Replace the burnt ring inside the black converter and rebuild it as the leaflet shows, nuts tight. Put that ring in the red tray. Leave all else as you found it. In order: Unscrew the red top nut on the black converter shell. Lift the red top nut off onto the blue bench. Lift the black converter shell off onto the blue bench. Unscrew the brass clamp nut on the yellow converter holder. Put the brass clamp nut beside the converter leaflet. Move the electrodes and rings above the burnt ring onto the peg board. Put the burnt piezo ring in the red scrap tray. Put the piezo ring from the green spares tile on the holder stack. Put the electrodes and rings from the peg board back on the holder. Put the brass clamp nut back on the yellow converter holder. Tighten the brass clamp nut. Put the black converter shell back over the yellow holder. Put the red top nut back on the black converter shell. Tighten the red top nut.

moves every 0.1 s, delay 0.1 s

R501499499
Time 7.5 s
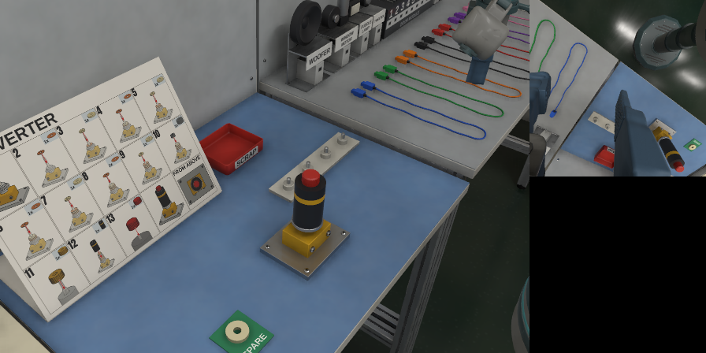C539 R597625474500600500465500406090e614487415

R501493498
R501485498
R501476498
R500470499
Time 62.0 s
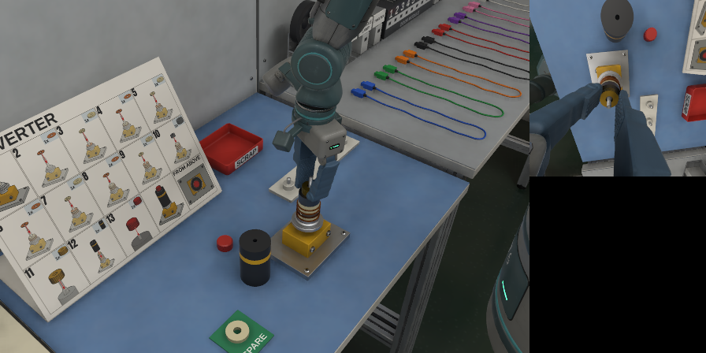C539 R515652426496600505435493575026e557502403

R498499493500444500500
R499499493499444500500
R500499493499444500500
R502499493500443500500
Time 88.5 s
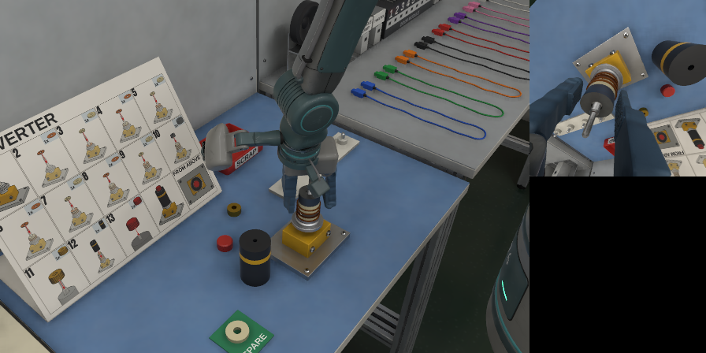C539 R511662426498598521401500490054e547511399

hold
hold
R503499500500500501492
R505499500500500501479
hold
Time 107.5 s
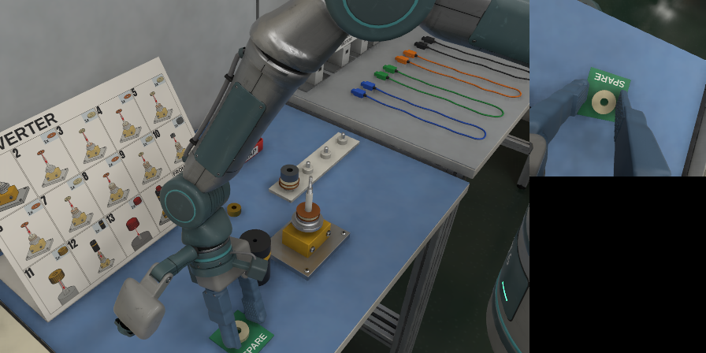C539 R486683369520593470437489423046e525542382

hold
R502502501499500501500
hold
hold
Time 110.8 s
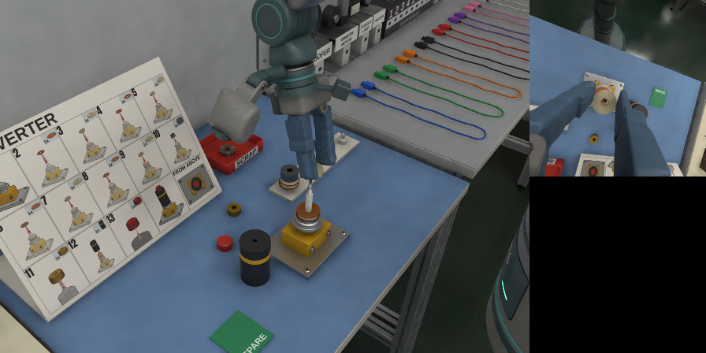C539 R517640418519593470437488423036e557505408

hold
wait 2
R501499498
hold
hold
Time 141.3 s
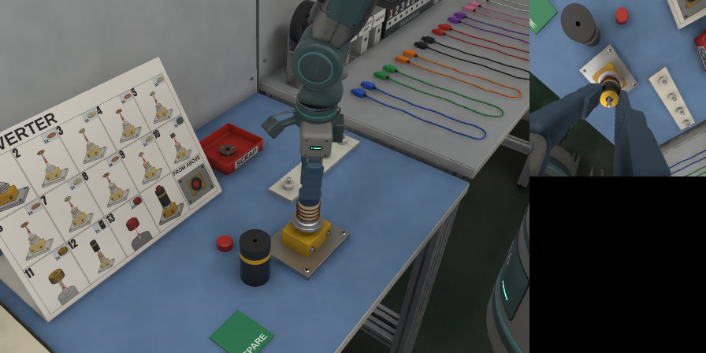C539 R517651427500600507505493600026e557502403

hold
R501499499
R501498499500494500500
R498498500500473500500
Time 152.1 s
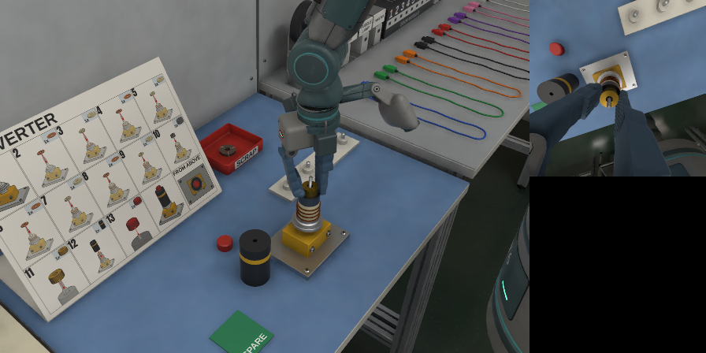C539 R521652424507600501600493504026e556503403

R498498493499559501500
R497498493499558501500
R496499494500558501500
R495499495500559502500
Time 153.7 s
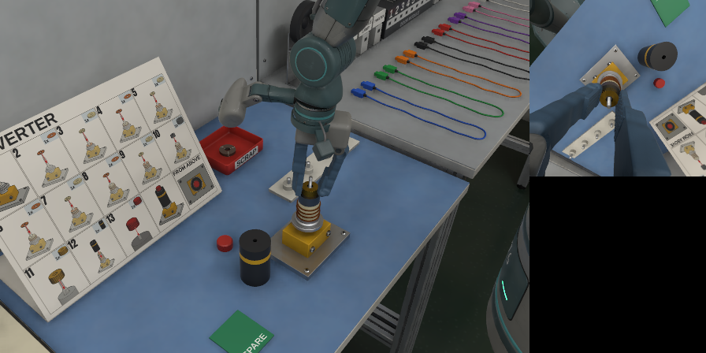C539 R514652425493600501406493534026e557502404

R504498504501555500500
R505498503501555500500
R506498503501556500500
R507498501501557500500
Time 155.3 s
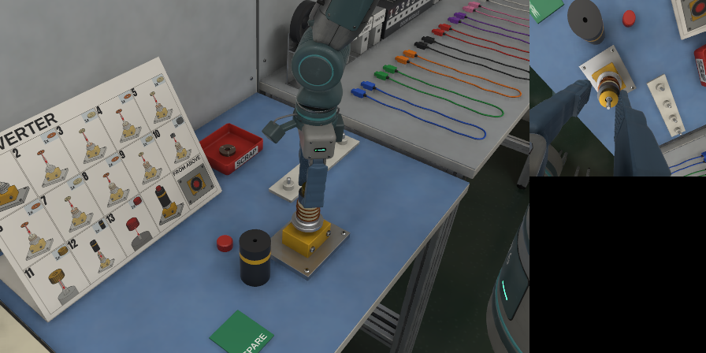C539 R516652427498600507473493596042e556502403

R494499497500445500500
R495498494500445501500
R496498492500445500500
R498499492500445500500
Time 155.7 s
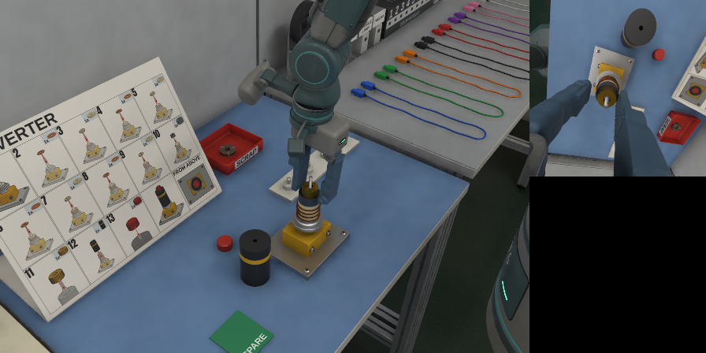C539 R513652425494600504411493545042e557502403

R499499492499445500500
R501499492499445500500
R502499491499445500500
R504499491500445500500
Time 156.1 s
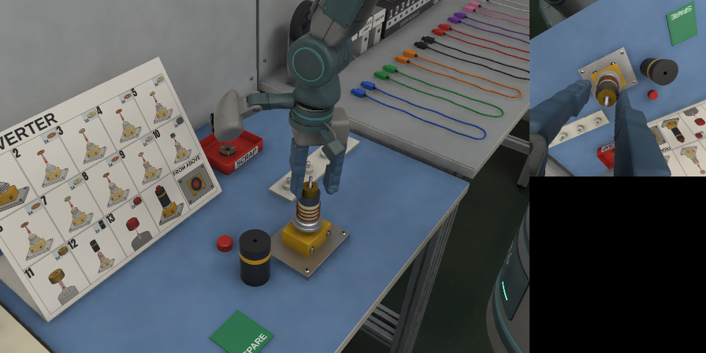C539 R513652422494600498407494464042e557502403

R505499493500445500500
R507499494499445500500
R508499496499445500500
R509499497500445500500
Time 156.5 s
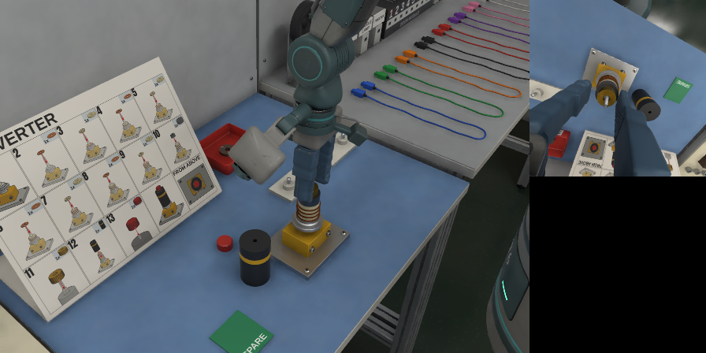C539 R515652420497600494464493407042e557502404

R508499498500445500500
R508498500500445499500
R509499502500446499500
R508499503500446499500
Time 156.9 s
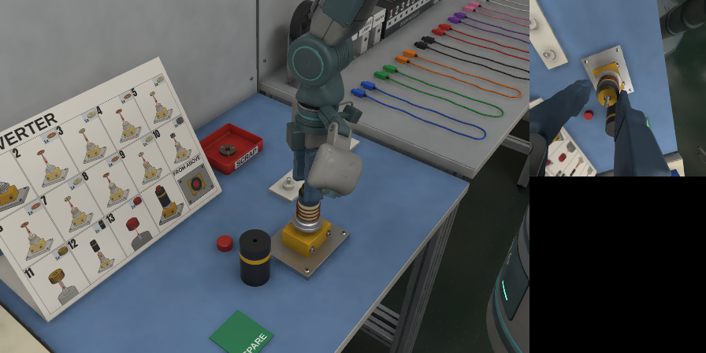C539 R519652420502600494545493411042e557502404

R507499504501446499500
R505499506501445500500
R505499507500445500500
R503499507501446499500
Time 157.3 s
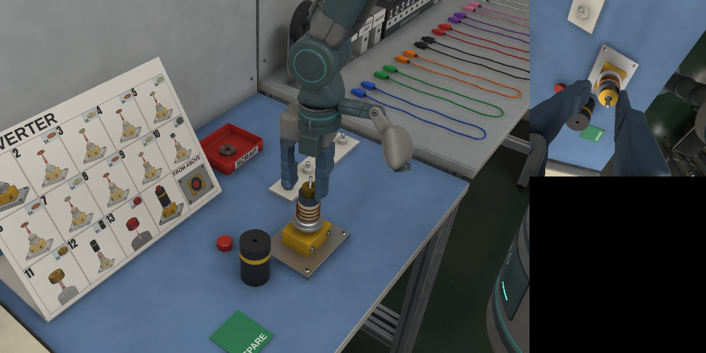C539 R521652423506600498596494473042e557503404

R501499507501446499500
R498499506501445499500
R497499506501448500474
R498499503501467500500
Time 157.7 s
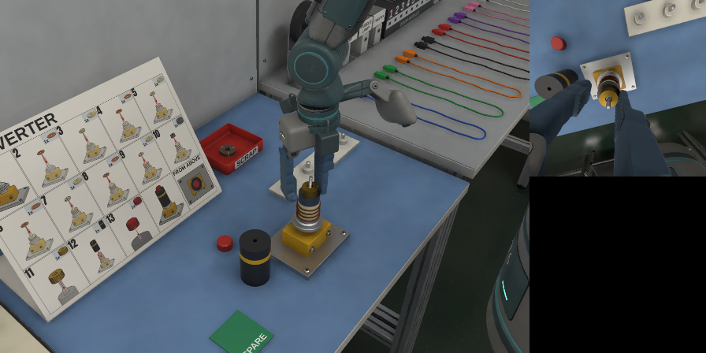C539 R520652425506600503585493552042e556503403

R499498501501488500500
hold
R500499499500503501500
R501499497500521501500
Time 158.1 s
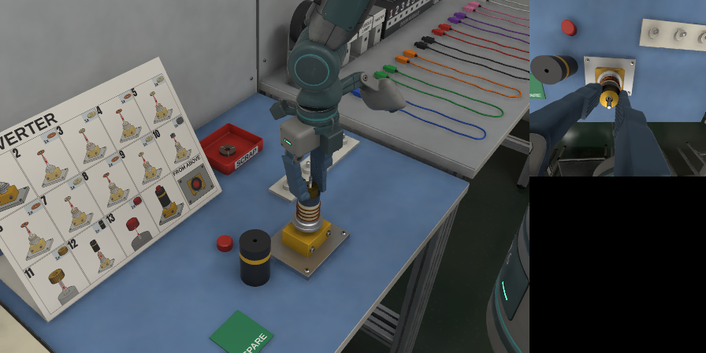C539 R520652426506600504580493560026e556503403

R502499495500543501500
R502499493500553501500
R501499493499555501500
R499500493499556501500
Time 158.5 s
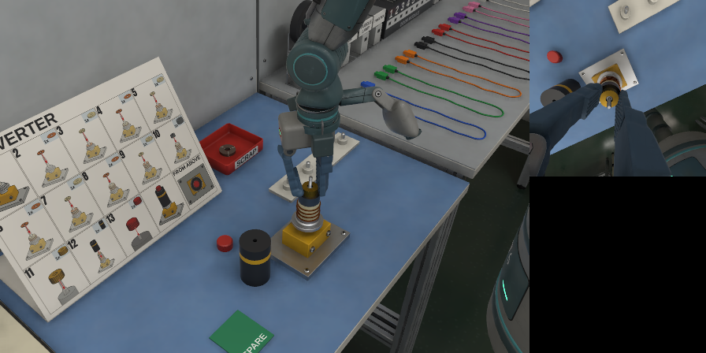C539 R521652423507600500599493492026e556503403

R498500493499556501500
R497500493499555501500
R496500494500555501500
R495500495500555501500
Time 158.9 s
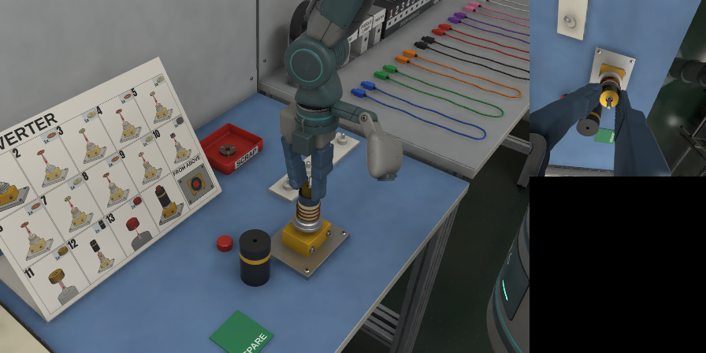C539 R519652421505600495561493421026e556503404

R494500496500555502500
R494500498500556502500
R494500499500556501500
R494500500500555501500
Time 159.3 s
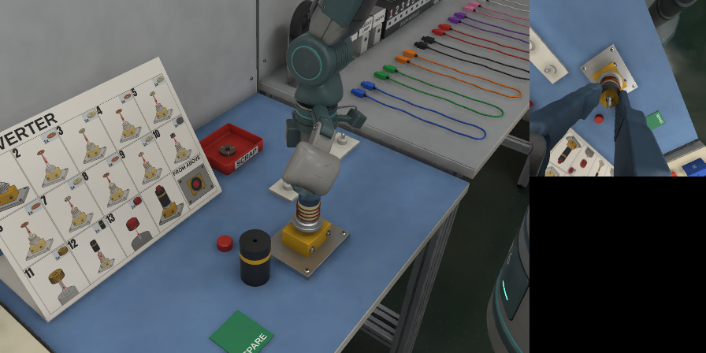C539 R516652420499600493482493402026e557503404

R494500502500555501500
R495500503500555501500
R496500504500555501500
R497500504500555501500
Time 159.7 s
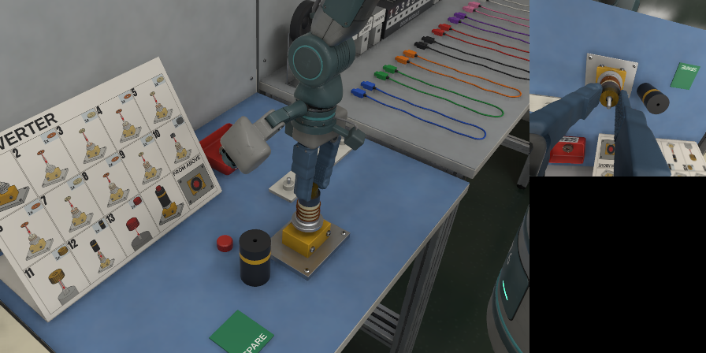C539 R514652422495600496416493446026e557503404

R498500505500556501500
R500500505500556501500
R501500505500556501500
R502500505501556501500
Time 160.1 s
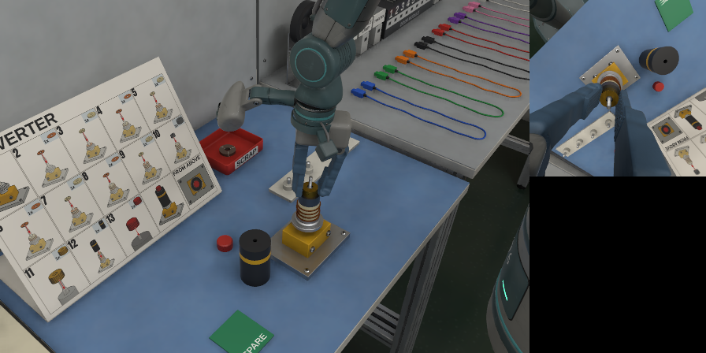C539 R514652425494600501404493526026e557502404

R504500505501556500500
R505500504501556501500
R506500503501556501500
R507500502500556500500
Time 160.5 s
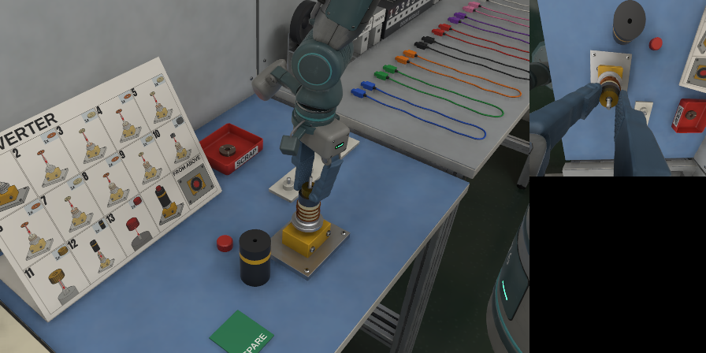C539 R515652427496600506454493588027e557502403

R508500501500554500500
R506500500501535500500
R503499499501514499500
R501499499500504499500
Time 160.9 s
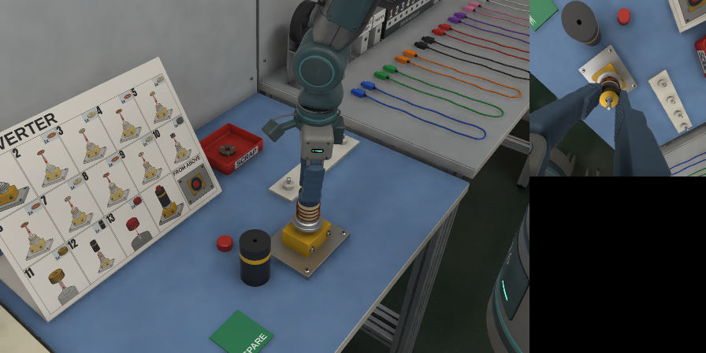C539 R517652427500600507503493600026e556503403

hold
hold
R501499499500501501516
hold
hold
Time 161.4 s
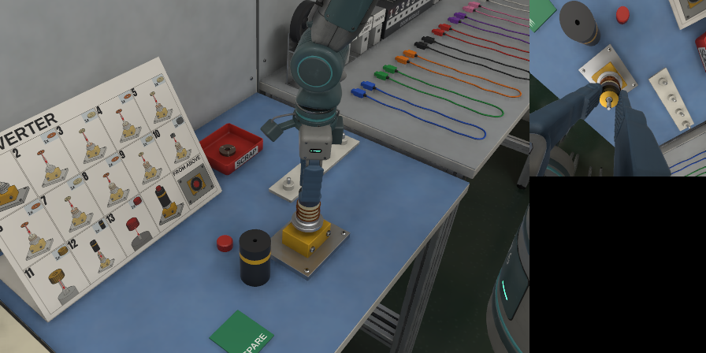C539 R517652427500600507503493600026e556503403

hold
R501499499500501500500
hold
hold
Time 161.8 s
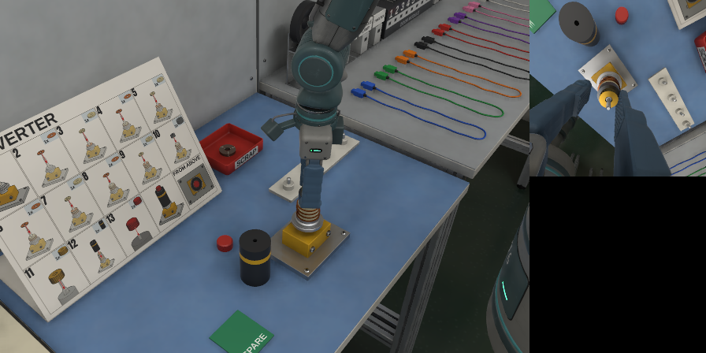C539 R517652427500600507505493600042e556503403

R501499500
R501498501
R501490501
R501482500
R501475499
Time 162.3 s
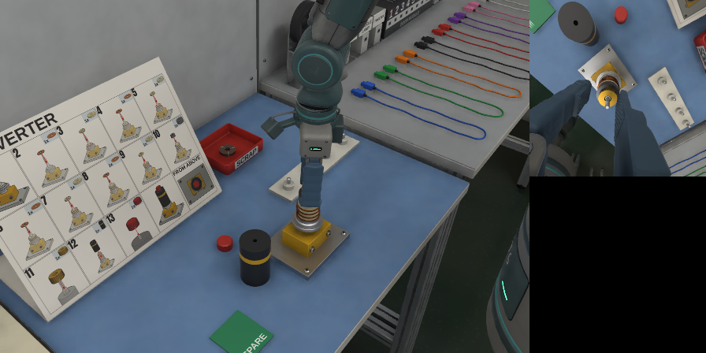C539 R517650428500600507505493600042e559500402

R500472498500499500524
R494477494500488500500
R488486488499474499500
R479496481499460499500
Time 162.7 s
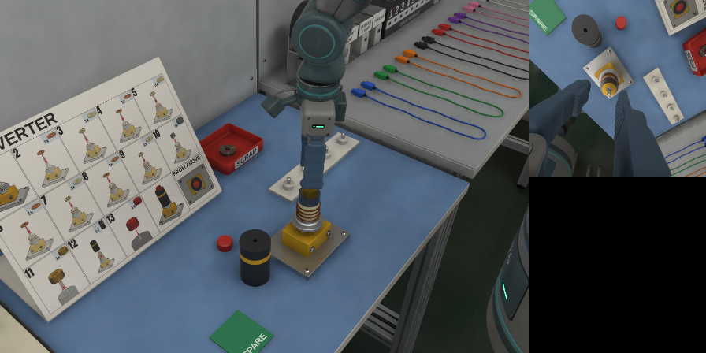C539 R515640426499600507492493599061e563495398

R472504475498450499500
R470510472498447499500
R471513472498446499500
R472515473499446499500
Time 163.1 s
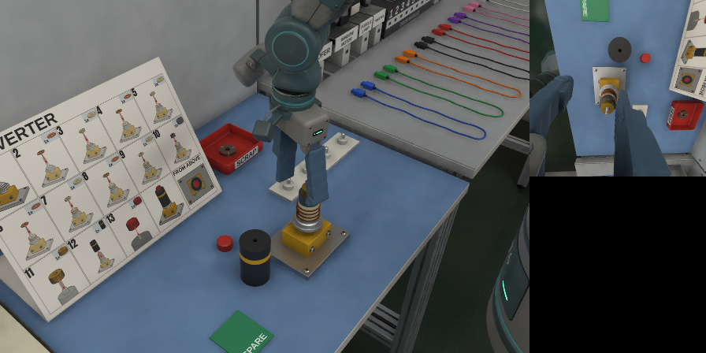C539 R503643416498600503427496568066e555500394

R472518474499446499500
R474522475499446499500
R477524478499447499500
R483525484499453499500
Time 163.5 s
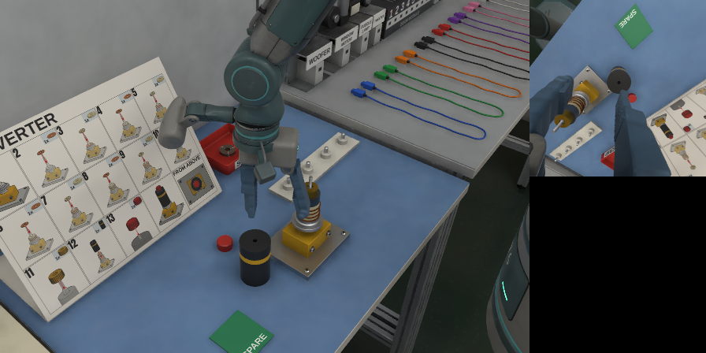C539 R491652405500600501400500492066e544510390

R490523490500462500500
R496515495500478501500
R500505498
R502500500
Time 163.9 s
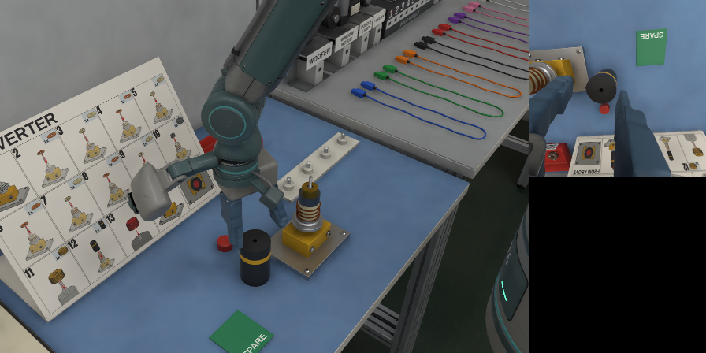C539 R487660401500600501414500448066e540516389

R501499501
hold
hold
hold
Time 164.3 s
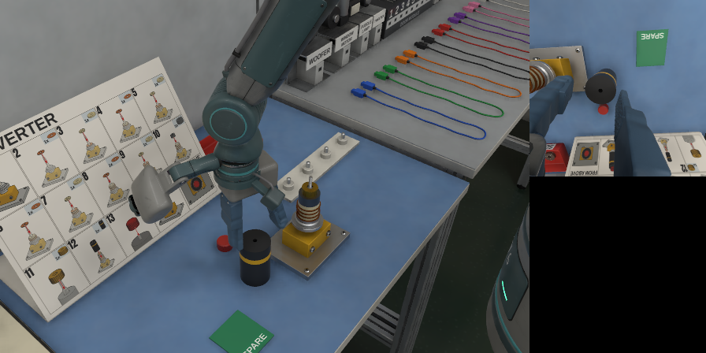C539 R487660401500600500414500449066e540516389

hold
hold
R502498501
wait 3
R501505500
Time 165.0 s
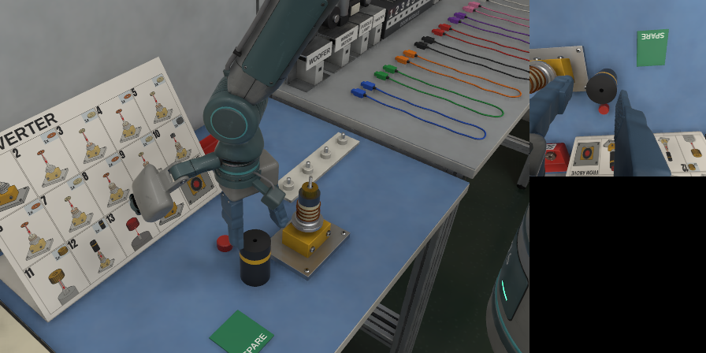C539 R487660401500600500414500449066e540516389

R501511501
R501518501
R502520500
R503513500
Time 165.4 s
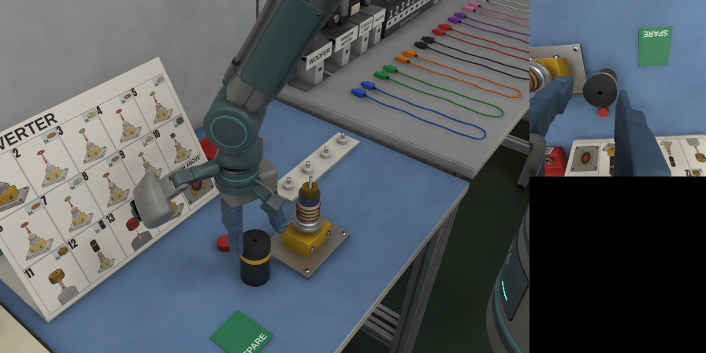C539 R487666402500600500414500449066e537521390

R503503501500499500500
R503498501
hold
hold
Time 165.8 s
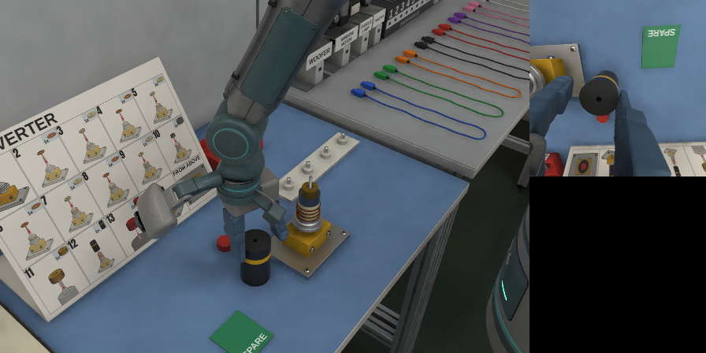C539 R488668402500600500414500448066e536522390

R501499500500500500478
hold
hold
hold
hold
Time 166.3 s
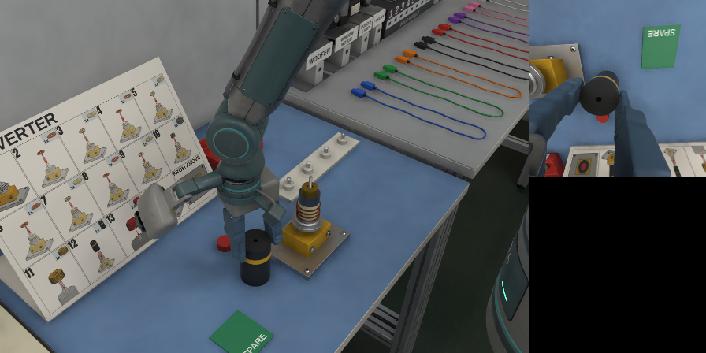C539 R488669402500600500414500448053e536522390

hold
hold
R501495500
R501492500
R502489501
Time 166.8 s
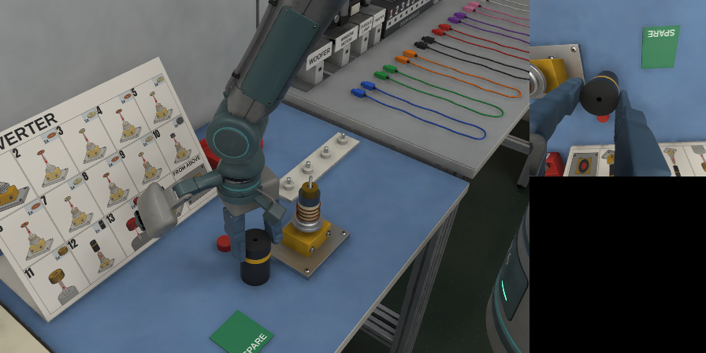C539 R488667402500600500414500448053e537521390

R502489500
R501492500
hold
hold
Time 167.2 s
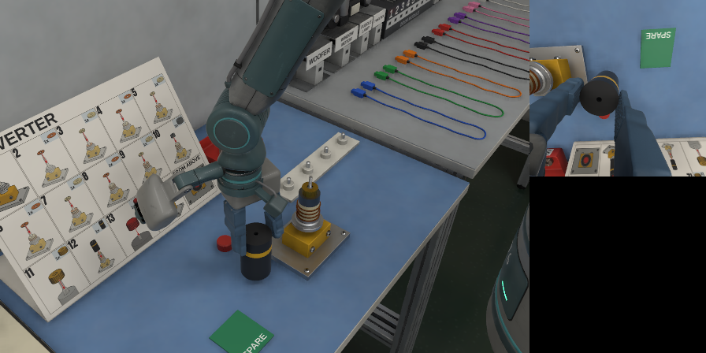C539 R488665402500600500414500448053e538519390

hold
R502485501
R504470502
R509456506
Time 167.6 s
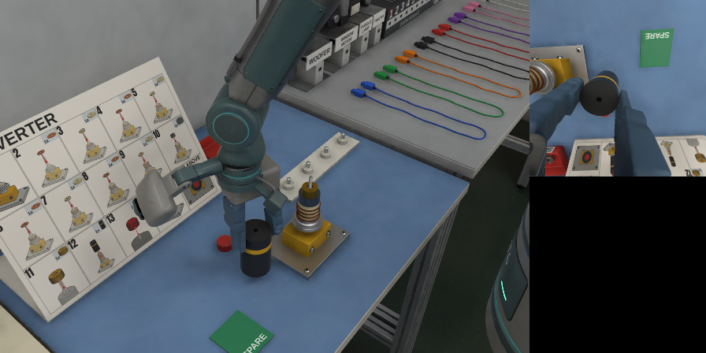C539 R489659402500600500414500448053e541514390

R514450510
R518448514
R521450516
R525453519
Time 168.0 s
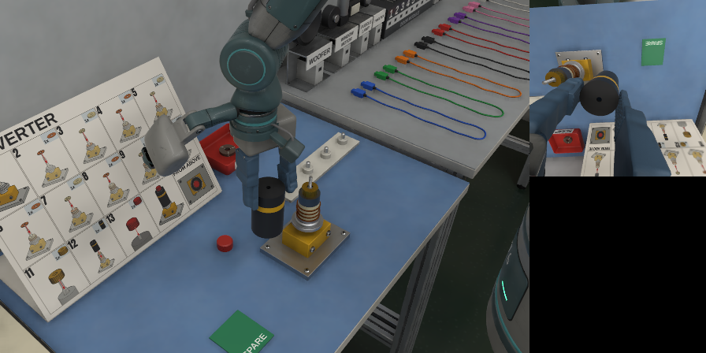C539 R495637408499600500415499448053e555499390

R527456521
R530463523500501499500
R530473523
R523492518
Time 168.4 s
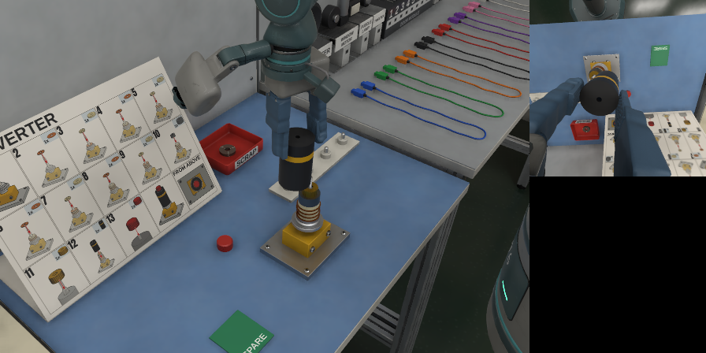C539 R507622417499600500414499449053e570489392

R515509511
R507520505
R502522501
R501522499
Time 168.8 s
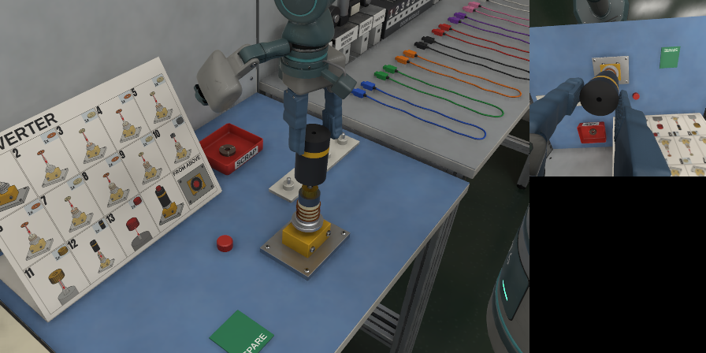C539 R511629421500600500414500449053e567491395

R501521499
R502521500
R501522500
R501522499
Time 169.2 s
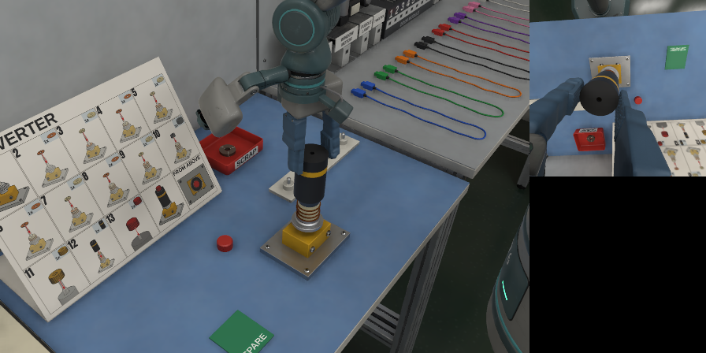C539 R511639421500600500414500449053e561496398

R501521499
R501520499
R501519500
R501514500
